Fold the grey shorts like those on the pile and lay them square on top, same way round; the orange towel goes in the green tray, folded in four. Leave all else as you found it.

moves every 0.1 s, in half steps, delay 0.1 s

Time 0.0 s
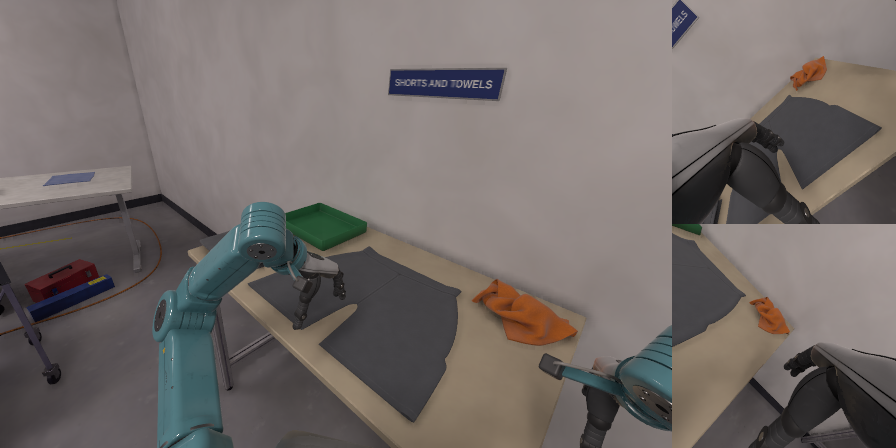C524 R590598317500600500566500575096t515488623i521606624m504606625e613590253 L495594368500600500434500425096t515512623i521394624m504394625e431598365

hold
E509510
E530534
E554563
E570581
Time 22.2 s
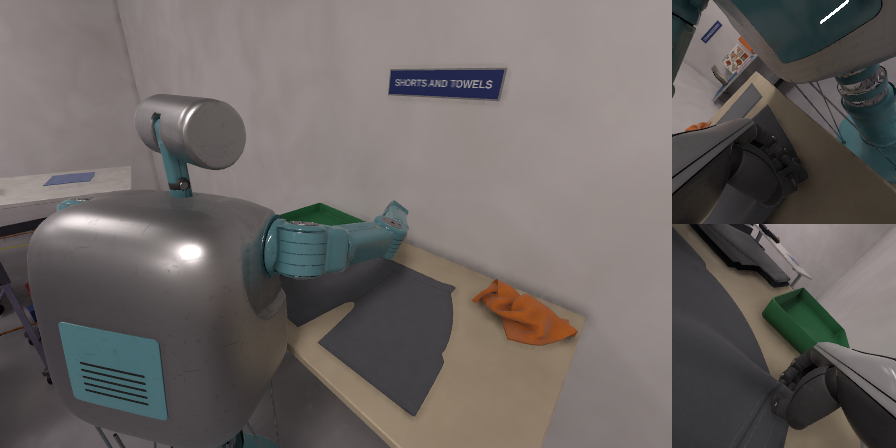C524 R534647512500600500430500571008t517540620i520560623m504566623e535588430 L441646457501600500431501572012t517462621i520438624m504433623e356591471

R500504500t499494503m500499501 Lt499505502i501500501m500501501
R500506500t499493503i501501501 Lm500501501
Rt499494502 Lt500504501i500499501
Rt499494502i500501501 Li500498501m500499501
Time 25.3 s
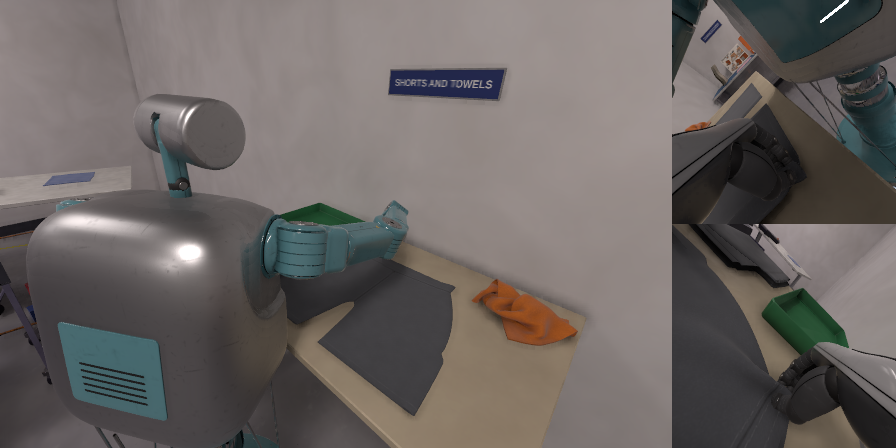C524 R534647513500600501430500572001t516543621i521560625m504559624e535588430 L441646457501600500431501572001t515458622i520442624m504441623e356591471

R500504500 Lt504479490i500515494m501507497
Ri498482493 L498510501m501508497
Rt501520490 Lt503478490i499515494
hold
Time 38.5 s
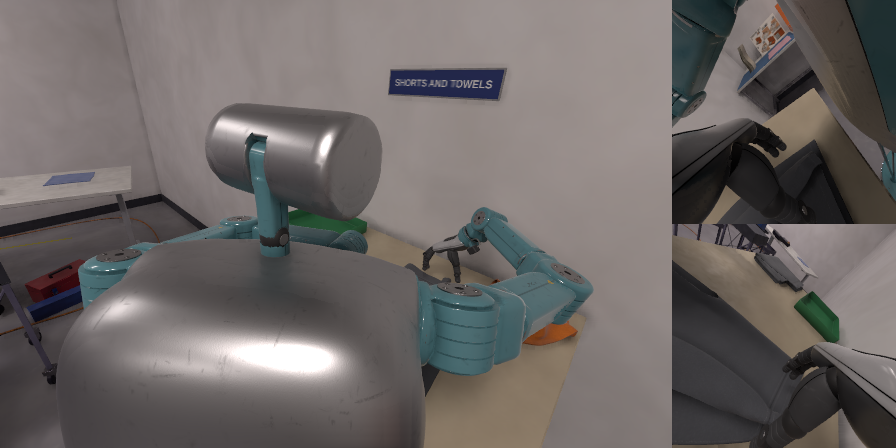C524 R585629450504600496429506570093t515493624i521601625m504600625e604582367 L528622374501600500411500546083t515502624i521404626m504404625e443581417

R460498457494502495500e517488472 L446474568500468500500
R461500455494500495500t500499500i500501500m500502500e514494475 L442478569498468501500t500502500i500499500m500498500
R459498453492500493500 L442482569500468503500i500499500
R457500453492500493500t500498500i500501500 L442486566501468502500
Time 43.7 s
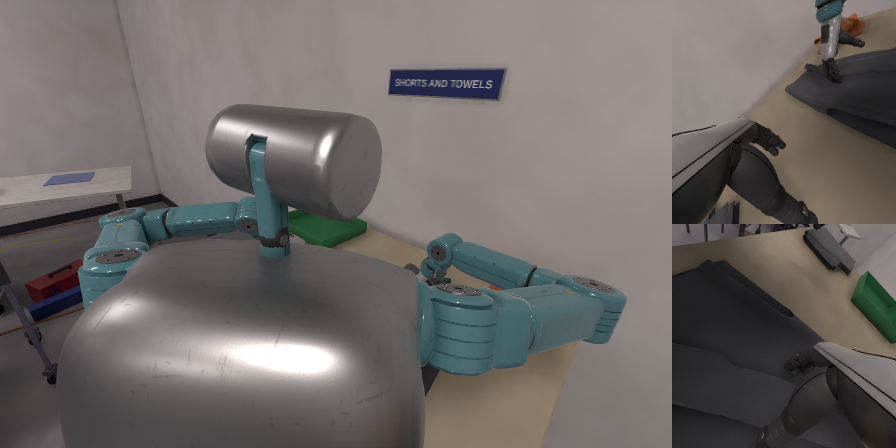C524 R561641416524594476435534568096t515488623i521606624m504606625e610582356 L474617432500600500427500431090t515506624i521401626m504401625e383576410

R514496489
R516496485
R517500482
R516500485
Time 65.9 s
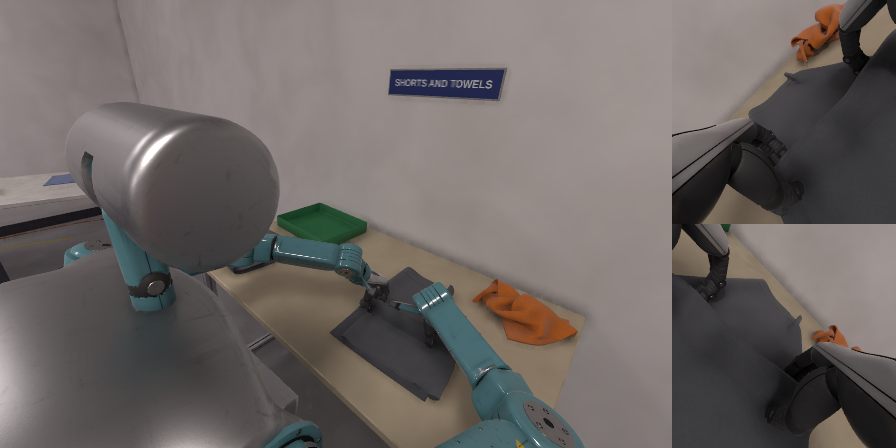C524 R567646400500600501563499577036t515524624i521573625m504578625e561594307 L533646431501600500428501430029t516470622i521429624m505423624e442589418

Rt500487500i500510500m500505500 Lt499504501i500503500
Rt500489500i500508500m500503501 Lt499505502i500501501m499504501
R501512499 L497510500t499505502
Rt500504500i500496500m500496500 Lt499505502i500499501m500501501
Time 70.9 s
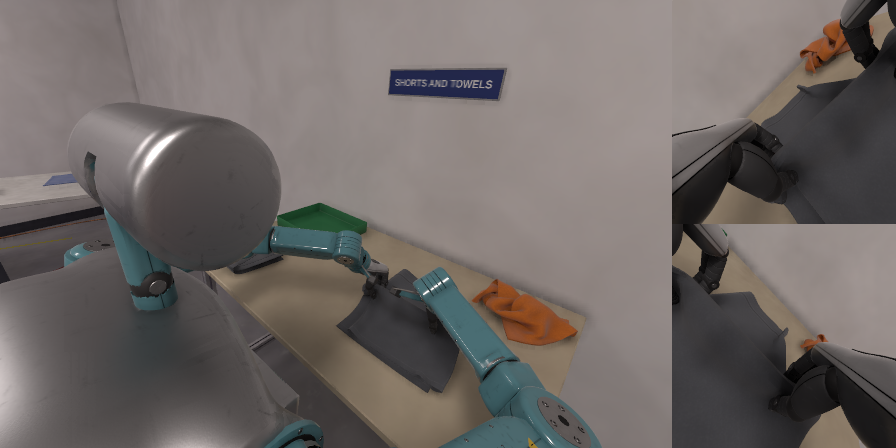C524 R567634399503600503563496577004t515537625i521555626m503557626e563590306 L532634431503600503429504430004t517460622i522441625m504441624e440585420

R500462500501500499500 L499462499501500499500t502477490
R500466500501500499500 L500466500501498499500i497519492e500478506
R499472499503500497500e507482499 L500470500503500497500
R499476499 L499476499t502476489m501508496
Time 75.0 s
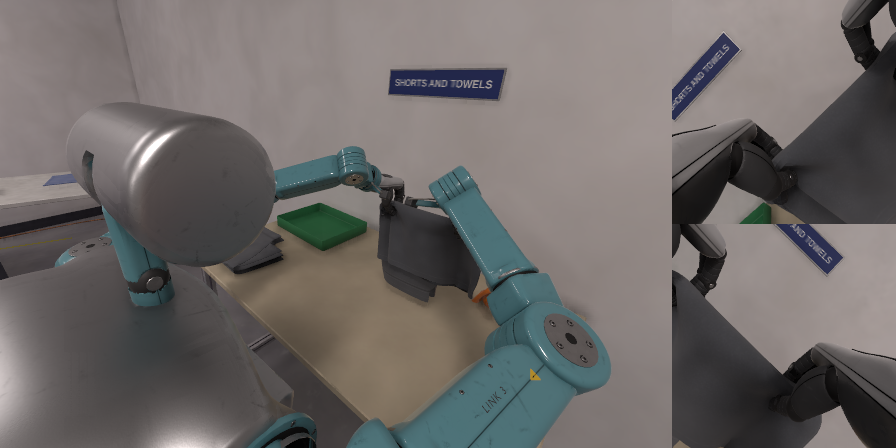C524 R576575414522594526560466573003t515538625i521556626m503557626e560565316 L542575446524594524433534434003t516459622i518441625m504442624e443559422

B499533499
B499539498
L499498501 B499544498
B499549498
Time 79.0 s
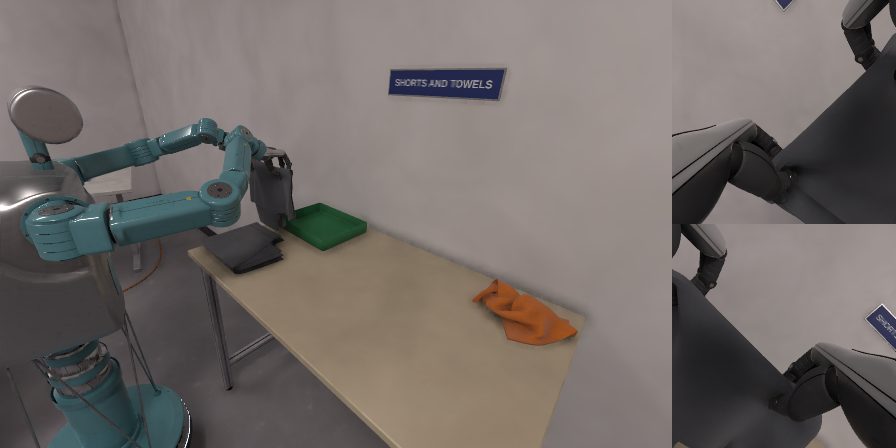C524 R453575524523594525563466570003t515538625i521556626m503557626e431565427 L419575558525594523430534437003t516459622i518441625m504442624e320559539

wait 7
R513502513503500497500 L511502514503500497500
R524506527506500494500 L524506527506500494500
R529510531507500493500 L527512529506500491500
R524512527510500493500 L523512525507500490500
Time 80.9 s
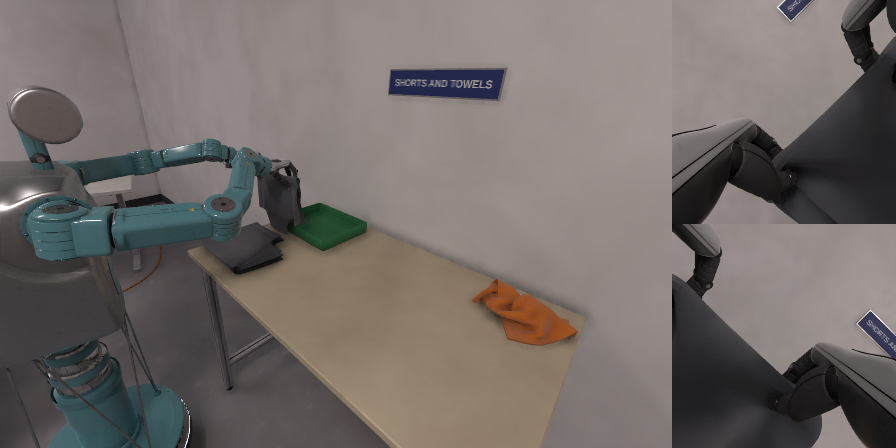C524 R458585531534586538558449564003t515538625i521556626m503557626e432575426 L424585564539585535436552443003t516459622i518440625m504441624e318570540

R479536479506500494500e508528472 L479536479506500494500
R480536478506500494500e508524472 L479536479506500494500
R479534479506500494500 L477534478506500494500
R477536478504500496500 L477534478506500494500
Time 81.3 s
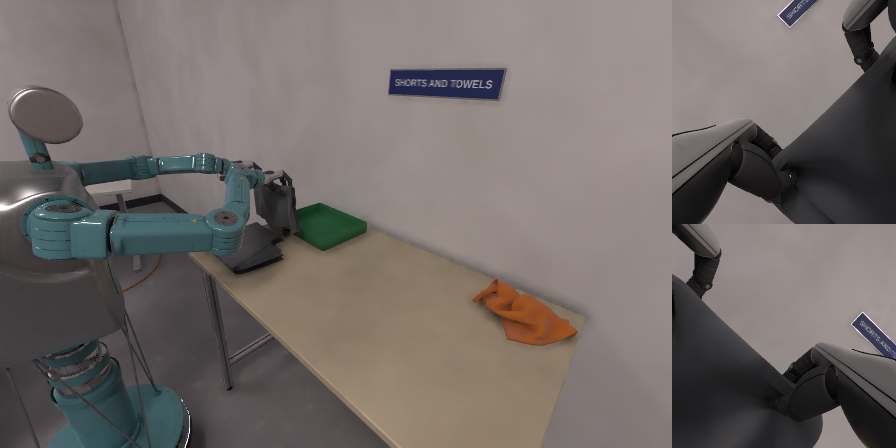C524 R454593526539582542555443561003t515538625i521556626m503557626e434582419 L420593560543582538439557445003t516459622i518440625m504441624e312576543

R476534476504500496500 L476534476506500494500
R474534475506500494500 L474534475504500496500
R476534473506500494500 L474534475504498496500
R476534473506500497500 L474534475506498494500
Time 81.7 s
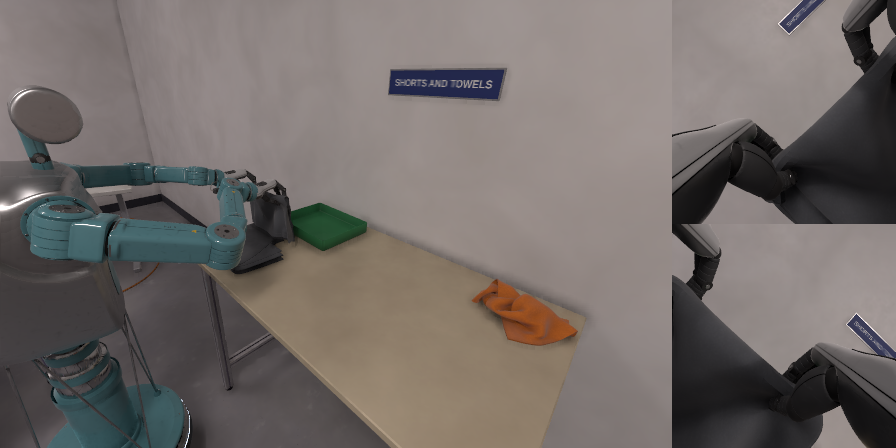C524 R449600521542579546553438559003t515538625i521556626m503557626e434589414 L415600554546579541441562448003t516459622i518440625m504441624e308582543

R474534475506500497500 L476534476504500496500
R474534475504500496500 L476534476503500497500e482520502
R474534475 L474534475503500497500e483520500
R476534476503500497500 L474536475503500497500e483524497
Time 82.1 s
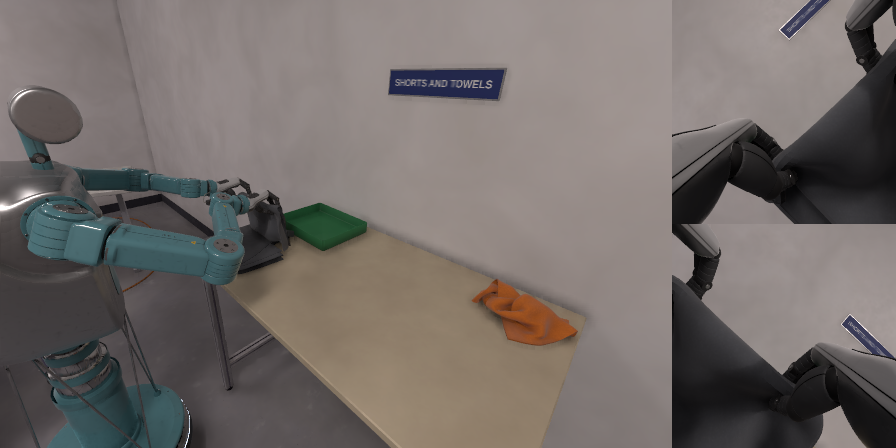C524 R443607516544576549551434556003t515538624i521556626m503557626e433595409 L410607549549576544444565449003t516459622i518440625m504441624e304588543

R476534476 L474534475503500497500e484524496
R474534475503500497500 L474534475503500497500e484524496
R474532475503500497500e496518482 L476532476503500497500e486524495
R476532473503500497500e494518483 L476530476503500497500e486524495
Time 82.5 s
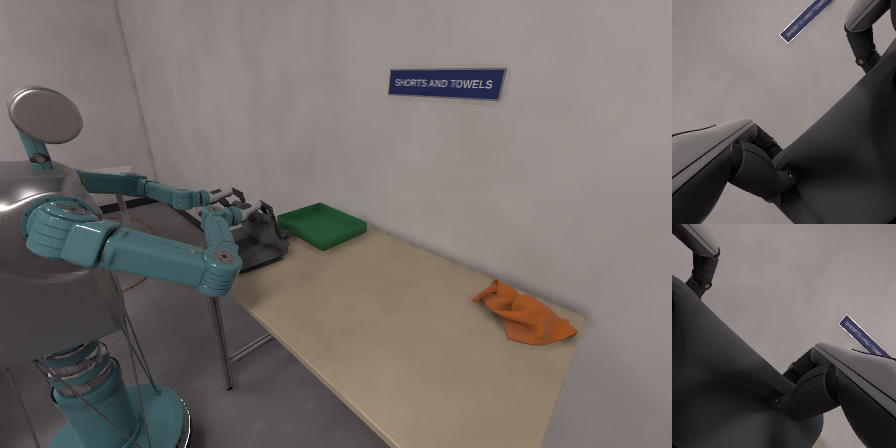C524 R438615510545574550549432555003t515538624i521556626m503557626e432601405 L404615544550574545445568451003t516459622i518440625m504441624e300593543

R477530475503500497500e493520482 L476530476503500497500e487522493
R476530476503500497500e491522483 L474532475503500497500e487522493
R476528476503500497500e490520485 L476528476503500497500e487522493
R476528476503500497500e490518485 L476528476503500497500e489522492
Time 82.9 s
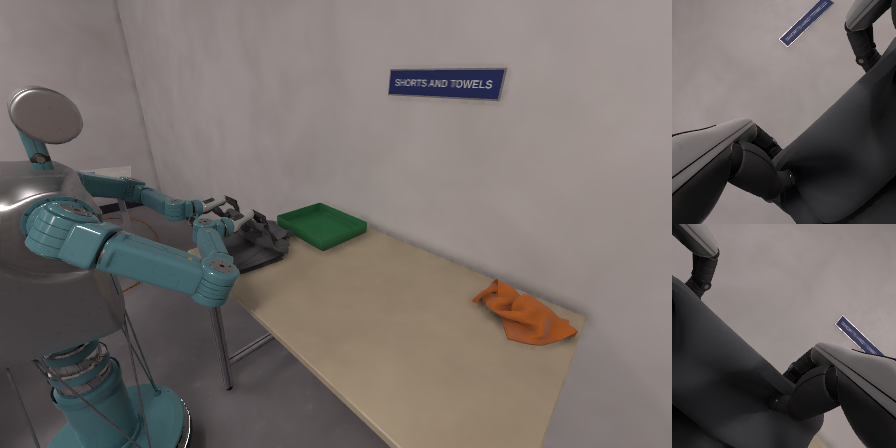C524 R432621505547572552548430553003t515538624i521556626m503557626e431605400 L399621538552572546447570452003t516459622i518440625m504441624e297598541

R476526476 L476526476503500497500e489520492
R476526476501502499500 L477524478e490518493
R477524478503500497500 L477524478501500499500e491518492
R477524478503500497500 L477524478503500497500e491518492
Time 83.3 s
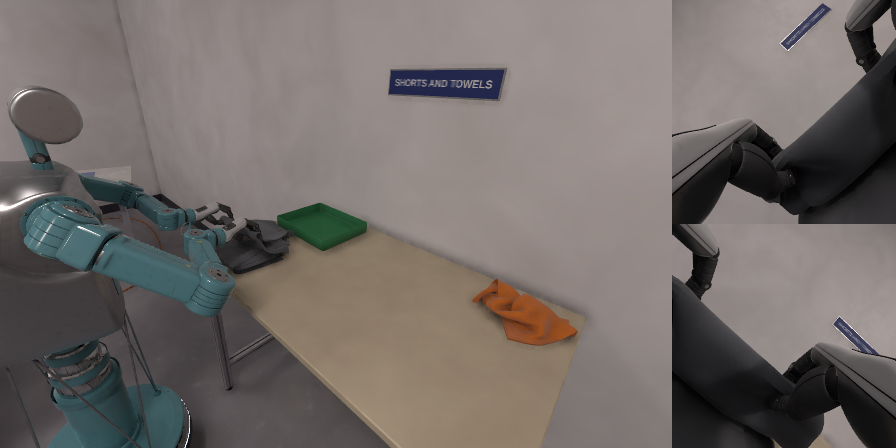C524 R427627500548570553547429552003t515538624i521556626m503557626e429609397 L394627533553570548448571454003t516459622i518440625m504441624e294602540

R477522478 L477522478e491518492
R479520479501500499500 L479520479501498499500e491516492
R481520479 L479520479e491516492
R481520479501500499500 L479520479503500497500e491514492
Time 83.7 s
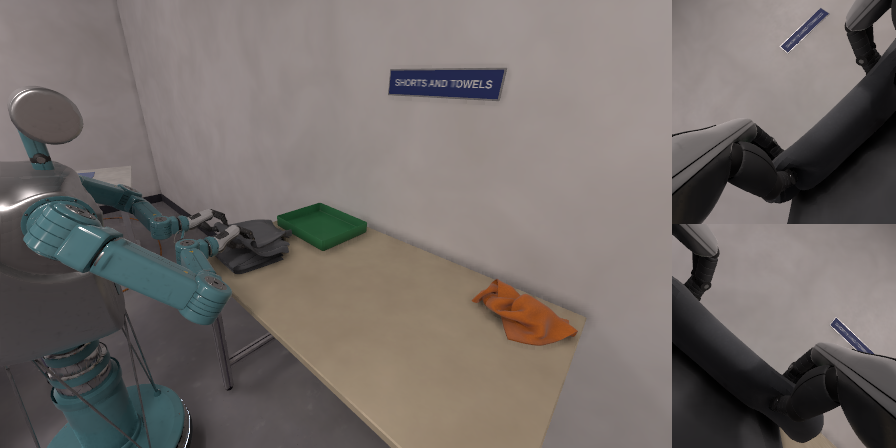C524 R422632495549568554546427551003t515538624i521556626m503557626e427612394 L389632529554568549449573454003t516459622i518440625m504441624e292606538

R480518480501500499500 L480518480
R481516482501500499500 L483514483
R489510489 L489510489
hold
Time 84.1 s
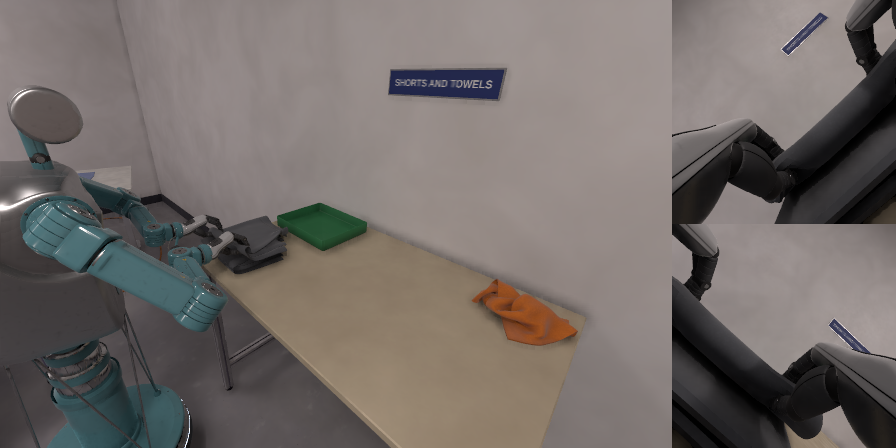C524 R418635491549567555545426550003t515538624i521556626m503557626e425615391 L385636524555567550450574455003t516459622i518440625m504441624e291609536

hold
hold
R496500496501500499500 L497500497500500497500
R493502493 L493502493
R491502489501500499500 L490502490501500499500
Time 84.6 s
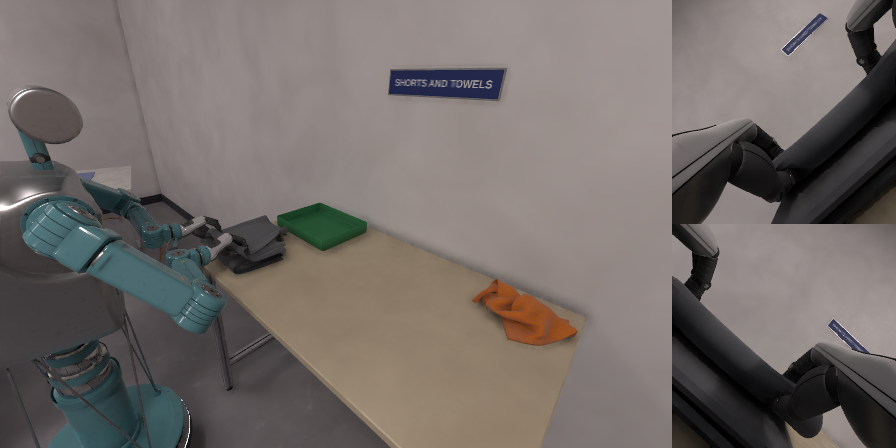C524 R418636490550567555545426550003t515538624i521556626m503557626e424615391 L384636524556567549450574455003t516459622i518440625m504441624e290610536

R490502487503500497500 L489502489503498497500
R489504489 L489502489
R490504490501500499500 L490504490501500499500
R491502489501500499500 L491504492501500499500
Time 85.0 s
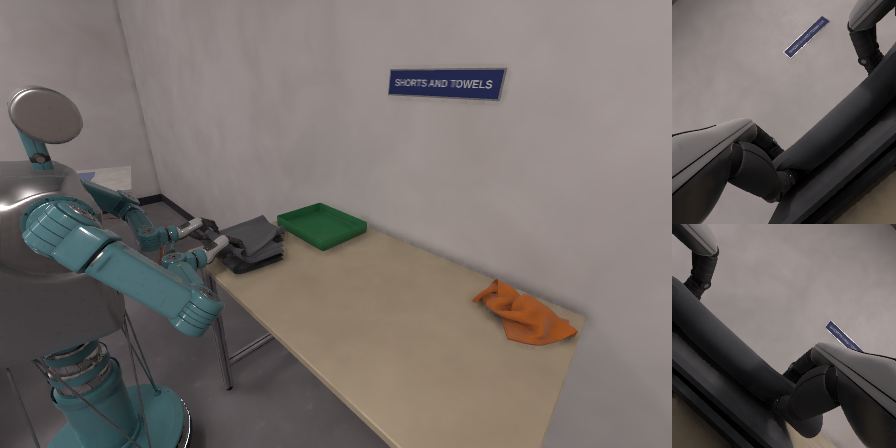C524 R416637488551565556544424548003t515538624i521556626m503557626e423616389 L382636521556565551452576456003t516459622i518440625m504441624e289611535

R493502490 L491502492501500499500
R494502494501500499500 L496500493501500499500
L499500499
R500500500
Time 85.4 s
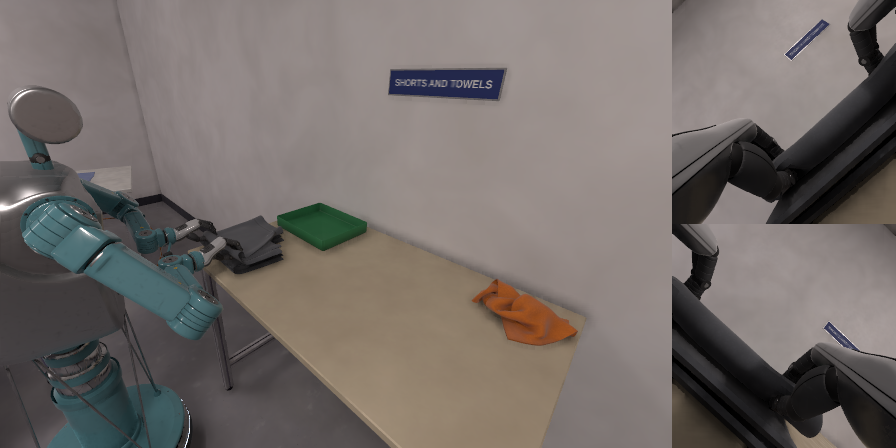C524 R414637486551564557543423548003t515538624i521556626m503557626e423617388 L381637520557564551452577457003t516459622i518440625m504441624e289612534

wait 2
R501498501t502523490i499483492m502492496 L501498501t502484493i502516494m500507497
R503496503t501510497i499493497m501496498 L503496503t500498499i502506498m500501500
R503494503t500494500i499506499m501505500 L503496503t499510502i502497500m500496501
R503494503t499498500i498501499m500500499 L501494501i501498500m500497501
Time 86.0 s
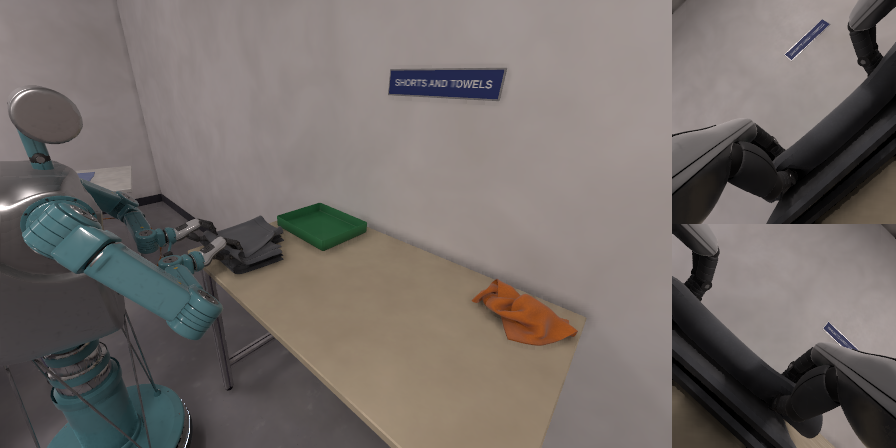C524 R414637487551564557543423548004t516538624i523557626m504557626e423617388 L381637520557564551452577457004t517459623i520440626m504441625e289612534

R503494503t499492500i499506499m500506499 L501494501t499514501i501492500m500491500
R501494501t499497500i500502500m500502500 L501494501t499508501i501497500m500498500
R500492500t500491499i500507500m500507500 L500494500t500508500i500493500m500494500
R501492499t500496499i500502500m500502500 L499492499t500504500i500498500m500498500
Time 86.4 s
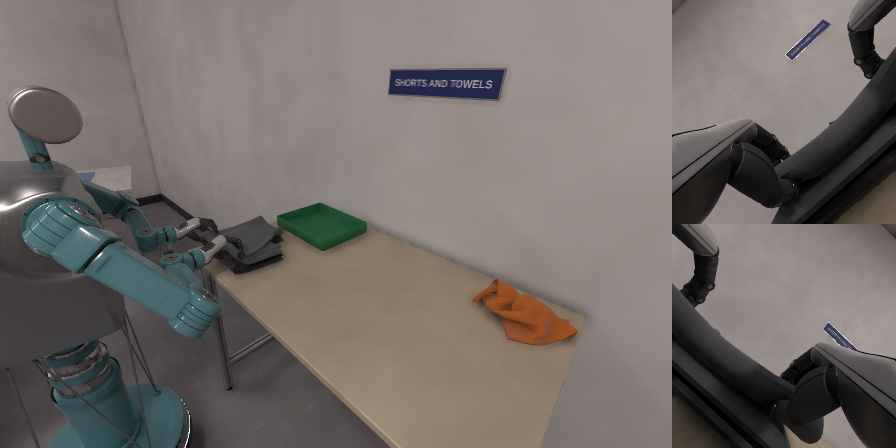C524 R415635487551564557543423548015t515531625i521561625m504562625e423617389 L381635521557564551453577457022t515472624i521435625m504434625e289612535

R500492500t500491499i500507500m500506500e506494506 L499492499t500509500i500493500m500493500
R499492499t500495500i500503500m500502500 L500492500t500503500i500498500m500498500
R497490497t500492500i500508500m500508500 L499492499t500506500i500493500m500493500e504492504
R497490497500502500500t500499500i500503500m500504500 L497492497t500501500i500498500m500498500
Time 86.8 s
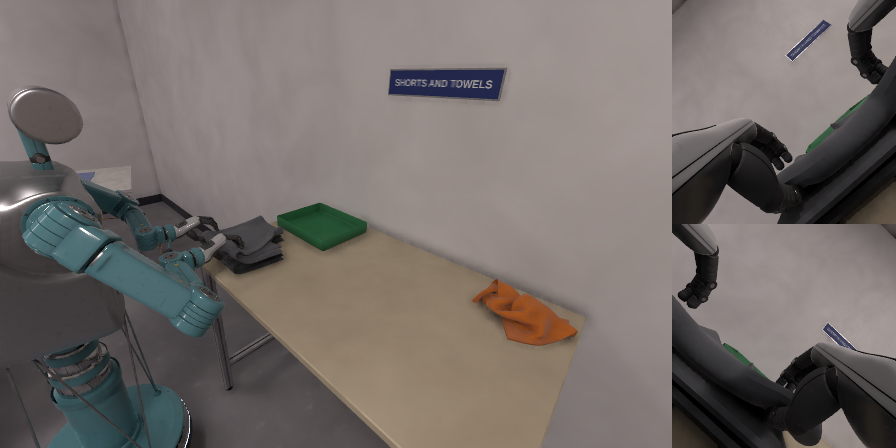C524 R415634487551564557543423548028t515524624i521567625m504567625e424616389 L381634520557564551453577457034t515479624i521429625m504430625e289611535

R494494494499502501500t500495500i500508500m500508500 L493492493t500506500i500493500m500492500
R489496489t500499500i500503500m500503500 L490494490499500501500t500501500i500498500m500498500
R483496483499500501500t500494500i500508500m500508500 L483496483t500506500i500493500m500493500
R477496478t500498500i500502500m500502500 L477496478499500501500t500501500i500498500m500499500
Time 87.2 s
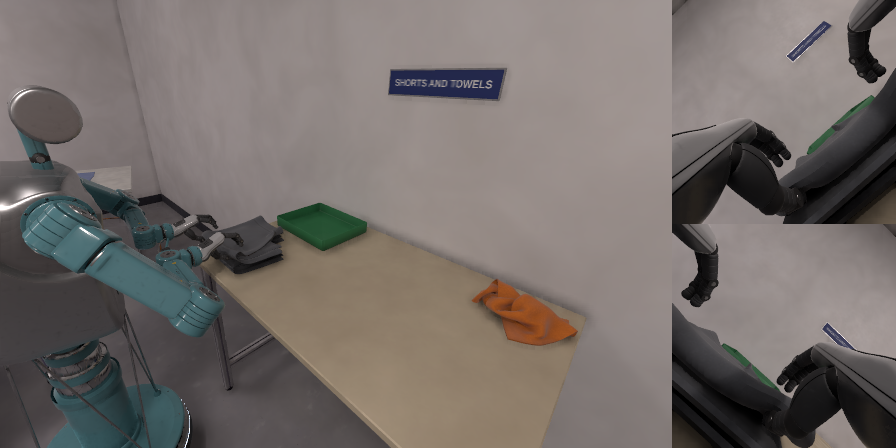C524 R413632485551565556544424548040t515519624i521574625m504574625e424616389 L380632519557565551452576457044t515483624i521424626m504424625e289611535

R476496476497500500500t501493500i500507500m500507500 L476498476499500504500t500507500i500493500m500493500
R476496476496500501500t501498500i500502500m500502500 L476496476t500502500i500499500m500499500
R480496480497500503500t500493500i500507500m500507500 L480494480497500503500t500507500i500494500m500493500
R486494486496500504500t500490500i500510500m500510500e501498501 L486494486496500504500t501510500i500490500m500490500e504500501
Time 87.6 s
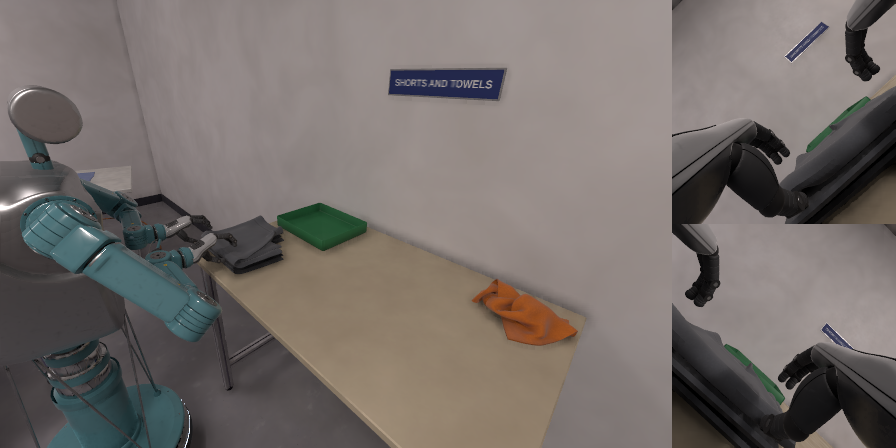C524 R408631480551566555544425549051t515514624i521580625m504580625e422618387 L375631514556566550451575456054t515487624i522419626m504419625e287613534

R491490492490500510500t500486500i500514500m500514500 L491490492492500509500t501513500i500487500m500487500
R496484496483500514500 L497484494486500514500
R497478497482500516500 L497478497485498519500t500505500
R497474497483500517500 L497474497485500519500
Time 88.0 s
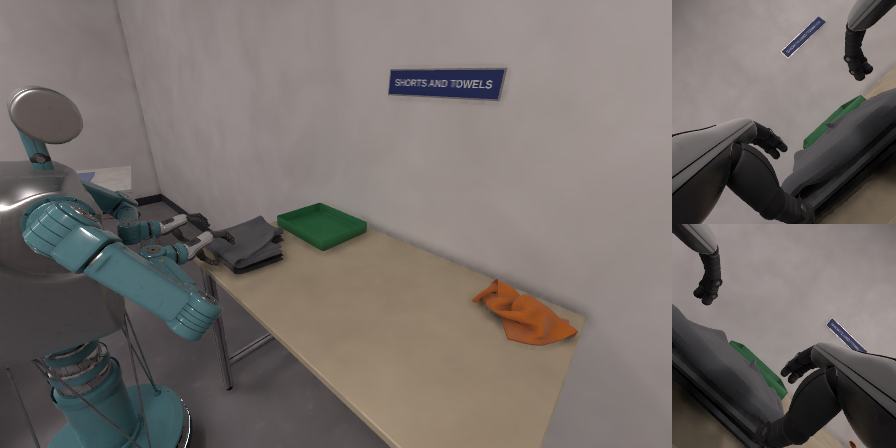C524 R406629478546573550549432554076t515502624i521593626m504592625e423617388 L372629512551573546446569451077t515499624i522407626m504407626e288612535

R497472500485500516500 L499472499485500519500
R499472501485500513500 L500474500486500517500
R500484500489500509500 L500484500490500510500
R500494500
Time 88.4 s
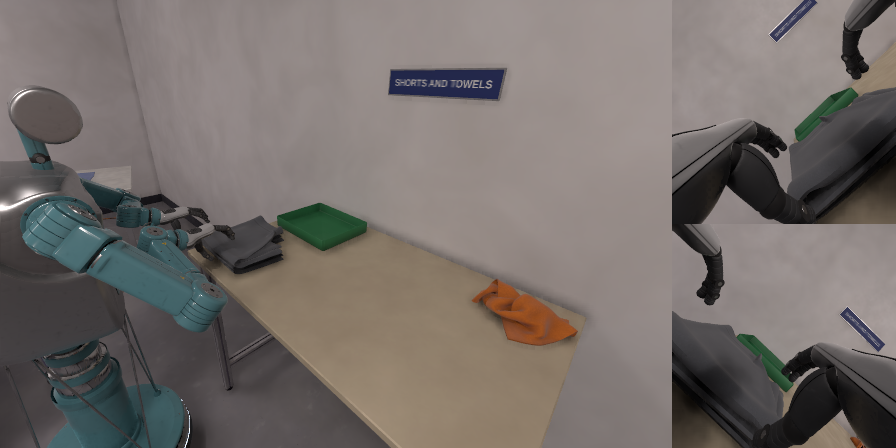C524 R405624477537584540556445562080t515500624i521594625m504594625e425615393 L372624511541584537438555444080t515501624i522406626m504406625e292609537

hold
hold
R513494518497498503500t500502500i500498500m500498500e510484510 L500488514497502506500e493478516
R524486535494496506500t500507501i500497500e517474520 L499478530492506511500e483460526
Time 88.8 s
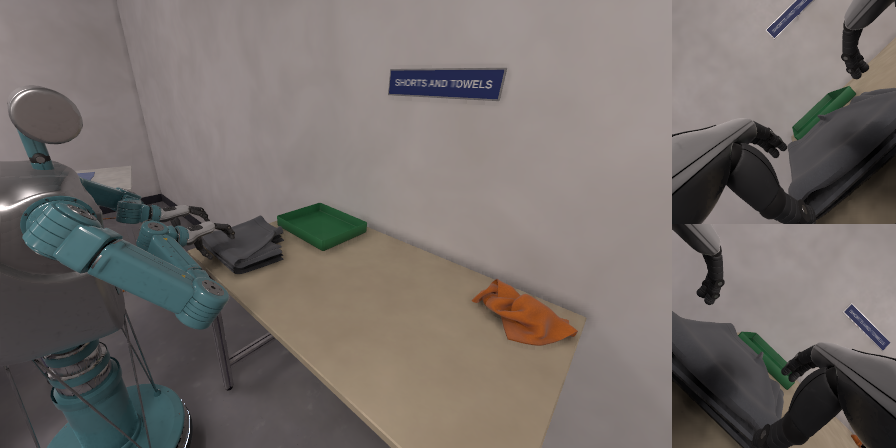C524 R405623477536585539557447563080t515500624i521594625m504594625e425614394 L372623511539585535437553443080t515501624i522406626m504406625e292608537

R532482545492494509500t500504500i500498500 L499474538489508514500
R533484549489494509500t500506500i500495500m500495500 L496472541489508514500
R535484553489494509500t500504500i500495500 L495466542487508516500
R535486556490494510500t500505500i500493500m500493500 L495468545488508519500
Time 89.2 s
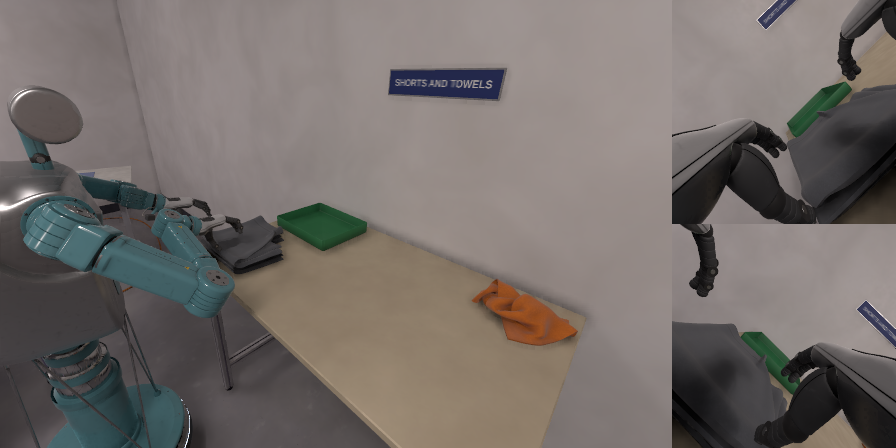C524 R411620486530589534557455568072t515505624i521591625m504592625e429609399 L371618518533591527429543443080t515501624i522406626m504406625e287599542

R536488560489492511500t500505500 L498470548486510520500
R536492563489492511500t500507500i500493500m500493500e509470539 L502470549485510519500
R536494566489492509500t500504500e505470544 L504472554487512516500
R535498570490492507500t500506500i500493500m500493500e496476547 L508476558490512513500
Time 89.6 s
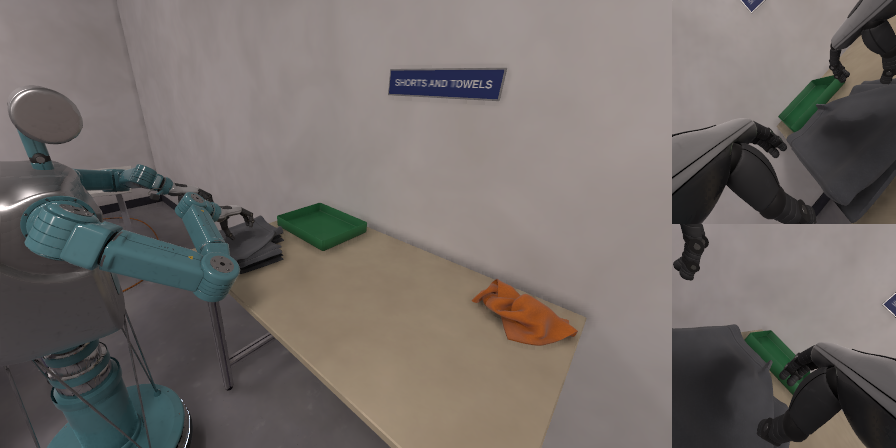C524 R418618499521594527557466575059t515511624i521584625m504584625e430603407 L370612528521597516421526445080t515501624i522406626m504406625e281589547

R532504576492494506500m500495500e491480552 L511476564493512510500
R531510580493494504500t500506500i500493500m500493500e487480557 L514478566494514509500
R529516582493492504500t500509500 L515480565496514507500
R526520582493492504500t500511500i500493500m500493500 L515484556496512507500
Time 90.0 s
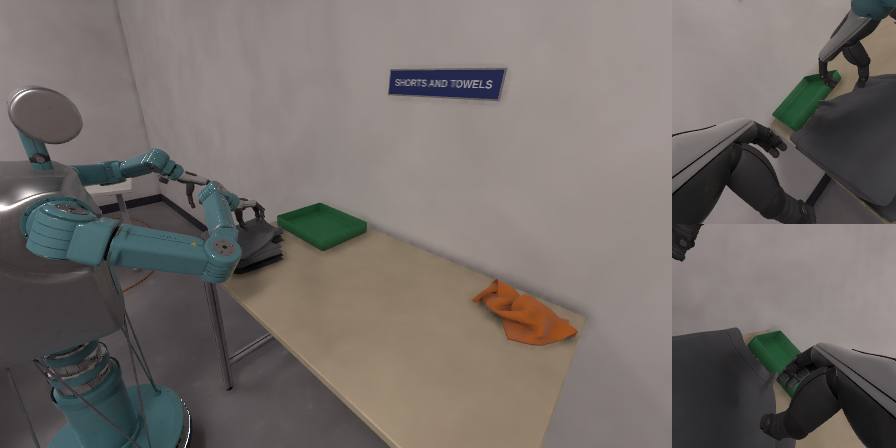C524 R425619515515597521555475580046t515516624i521577625m504577625e429598418 L372607541514599508414516452080t515501624i522406626m504406625e277582548

R526522576493494504500t500510500i500495500 L510488541496512507500
R526524570493494504500t500504500i500493500m500493500 L507492524497510506500
R526526559494494503500t500503500m500495500 L503498511499506504500
R526528548494494503500t500503500i500495500m500495500
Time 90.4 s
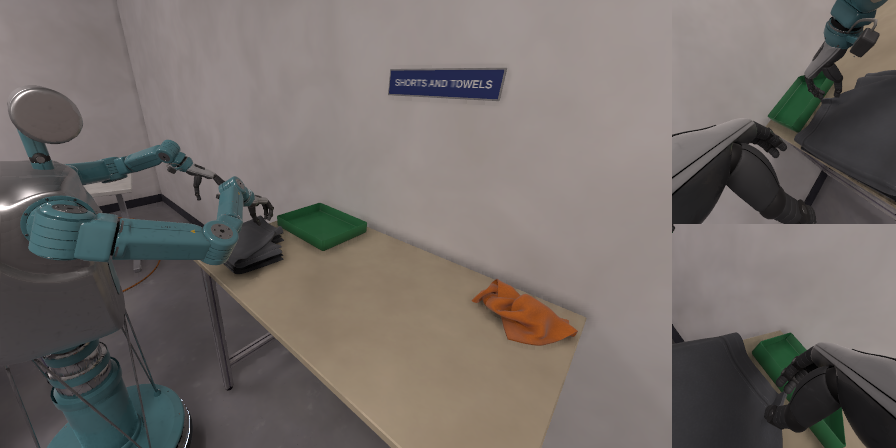C524 R431623531509598515551482584028t516527624i521569625m504570625e422594432 L374604550509600504409510459080t515501624i522406626m504406625e278580549

R526530539t500504500i500495500m500495500 L500500500
R524534529500498500500t500504500i500495500m500495500
R520540522t500506498i500495499m500497499
R517540517t499501500i500498500m500498500
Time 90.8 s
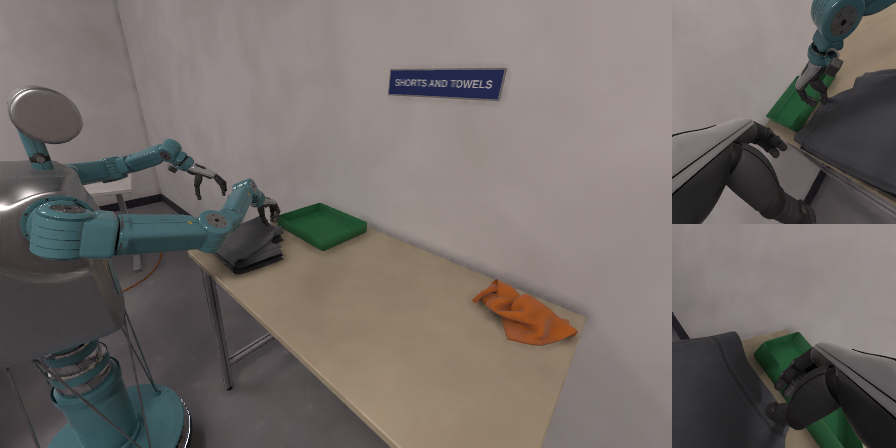C524 R436630540506599513549486586018t516530624i521563626m504564626e416591440 L374604550508600504409509460080t515501624i522406626m504406625e279580549

R510526510t500505499i500496499m500498499
Rt501510497i500493498m500496499
R500500500499500499500t500499500i500501500m500499500
R500500500m500501501
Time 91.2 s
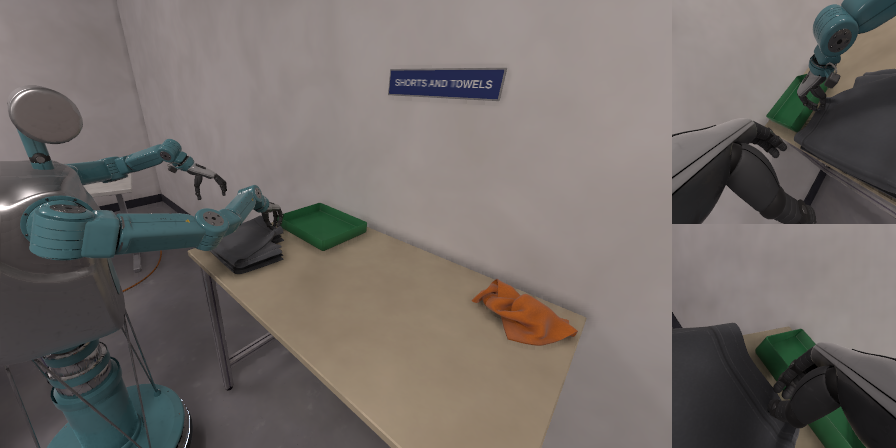C524 R438635543507599513549485586008t516536623i521558624m504560625e413591443 L374604550508600504409509460080t515501624i522406626m504406625e279580549

Rm500502501
hold
R504500496t500499501
R507500493
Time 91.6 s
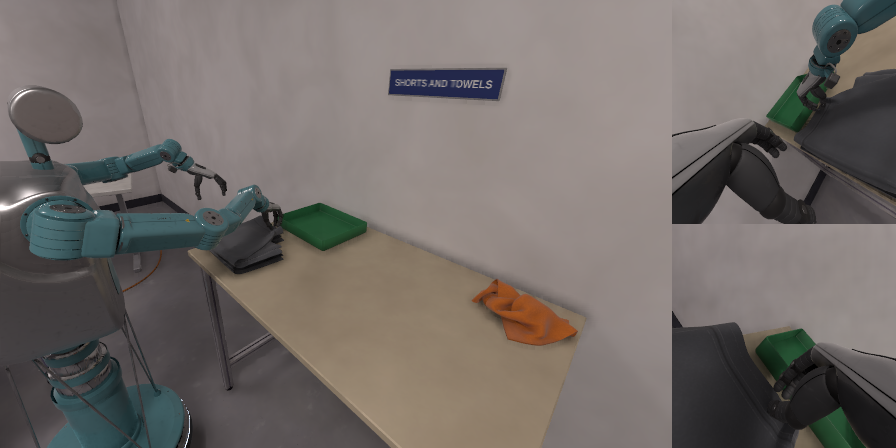C524 R438635543507599512549486586014t515533624i521561625m504561625e413591443 L374604550508600504409509460080t515501624i522406626m504406625e279580549

R510502493
R510502493
R508502491
R507502493
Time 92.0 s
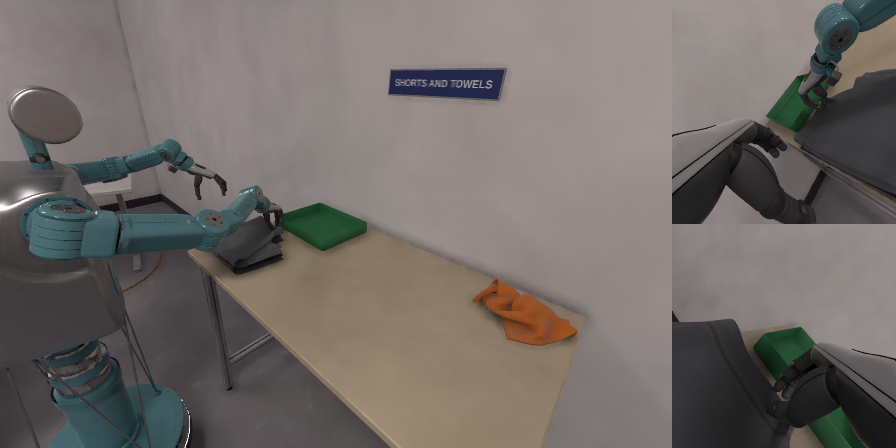C524 R440635541507599512549486586014t515532625i521561625m504561625e414591442 L374604550508600504409509460080t515501624i522406626m504406625e279580549

R510502493
R510502493
R508502491
R507502493
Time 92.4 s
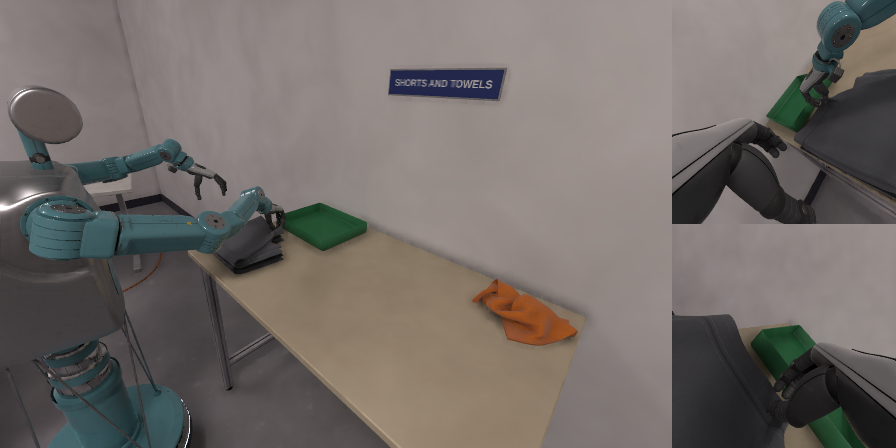C524 R442636540507599512549486586014t515532625i521561625m504561625e415592441 L374604550508600504409509460080t515501624i522406626m504406625e279580549

R507502493
R508502491
R508502491
R508502491
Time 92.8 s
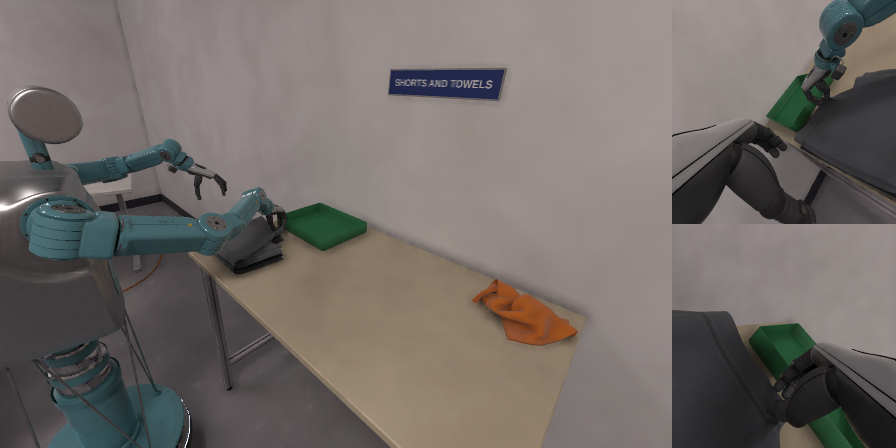C524 R443636538507599512549486586014t515532625i521561625m504561625e417593439 L374604550508600504409509460080t515501624i522406626m504406625e279580549

R508502491
R508504491
R510504493t499499499
R510502493
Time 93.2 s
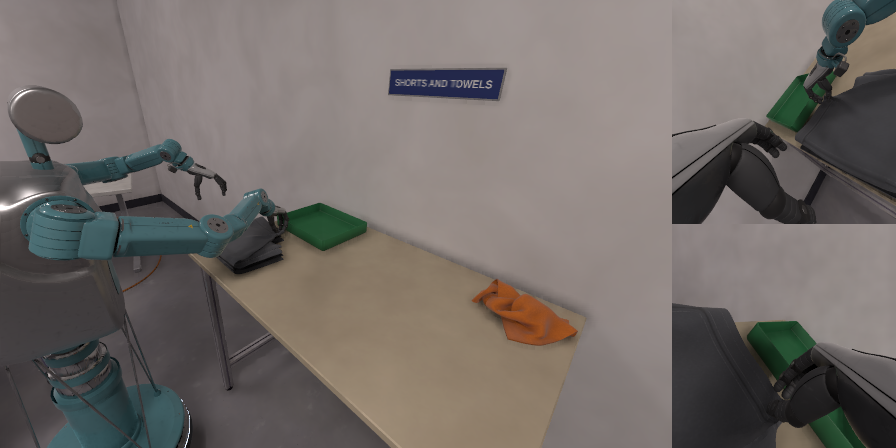C524 R445637536507599512549486586014t516532625i521561625m504561625e418593437 L374604550508600504409509460080t515501624i522406626m504406625e279580549

R508502491
R507502493
R507502493m500499500
R508502491t500503499i500497499m500498499
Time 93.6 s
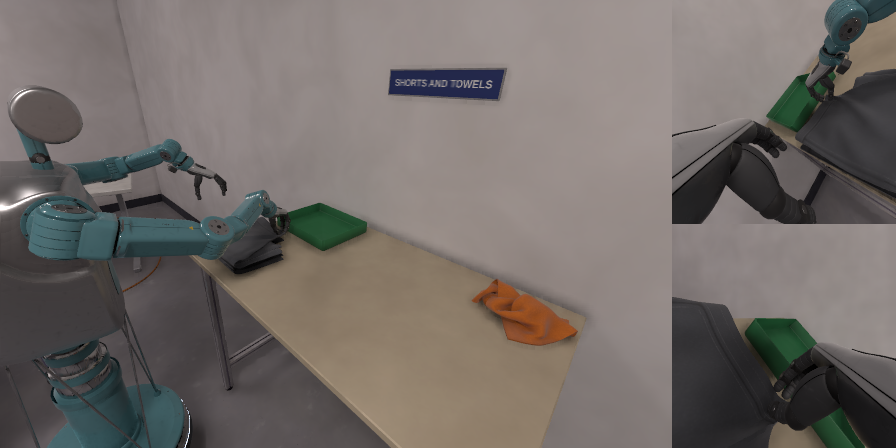C524 R447637535507599512549486586014t515532624i521561625m504561625e419594436 L374604550508600504409509460080t515501624i522406626m504406625e279580549

R508502491t501507499i500495499m500497499e510496490
R508502491t501508498i500494498
R508500491m500498499
R508500491t499494502i500505501m500503501
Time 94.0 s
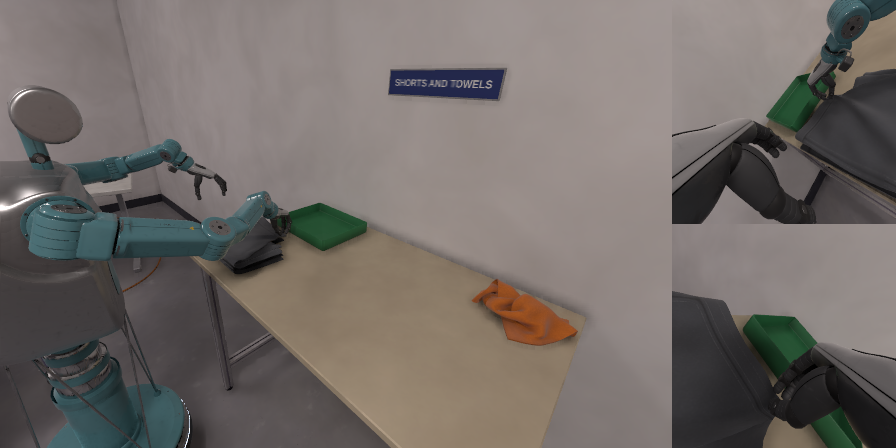C524 R449637533507599512549486586005t516537623i521557624m504559624e421593434 L374604550508600504409509460080t515501624i522406626m504406625e279580549

R508500491t498491503m500503501
R507500493t498492503
R507500493t499495502
R508500491
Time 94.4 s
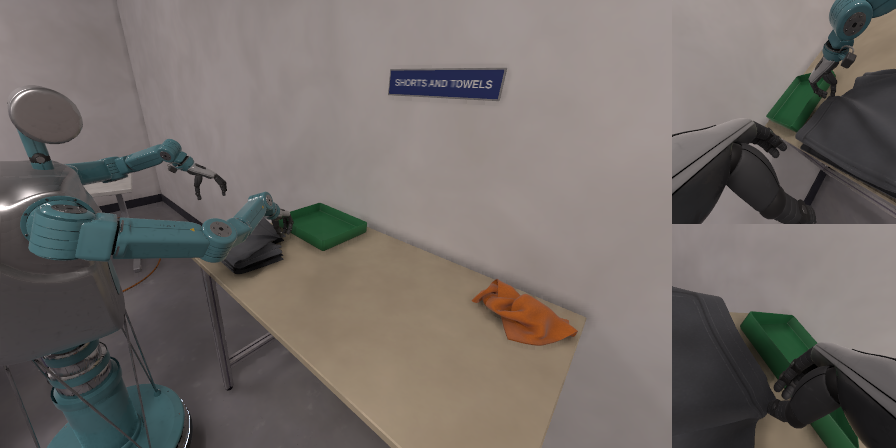C524 R450637531507599512549486586014t515532625i521561625m504561625e422594432 L374604550508600504409509460080t515501624i522406626m504406625e279580549

R508498491t500500499
R508498491t500502499
R507498493
R508500491
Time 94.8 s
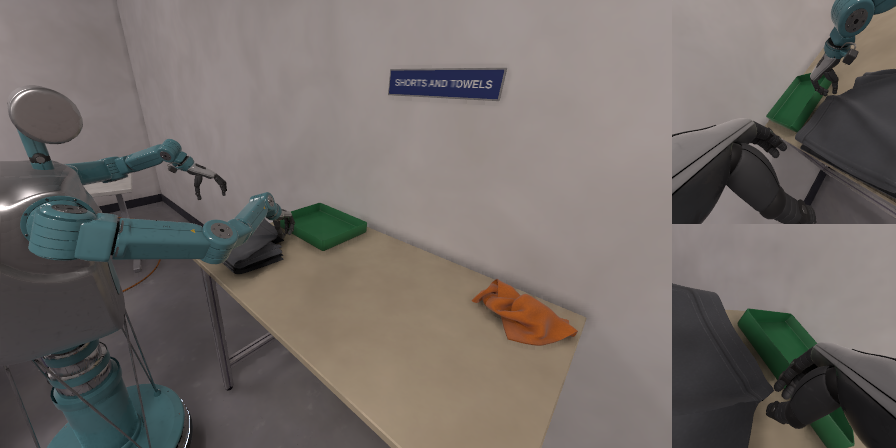C524 R452637529507599512549486586015t515531625i521561625m504561625e423594431 L374604550508600504409509460080t515501624i522406626m504406625e279580549

R507500493
R504500496
hold
hold
